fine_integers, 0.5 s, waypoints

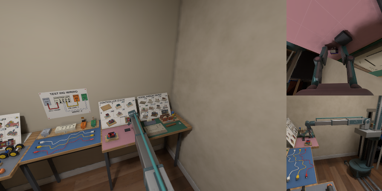R 910 -141 823, -25 -23 -94, 68 -73 0, 35. Base. Camera 42 138 1623, 87 -32 -38, -34 -94 0
90980,-14098,82316,27726,10903,-4783,3534,0,0,0

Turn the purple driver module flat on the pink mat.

90898,-14124,82226,27725,10907,-4774,630,1,6,0
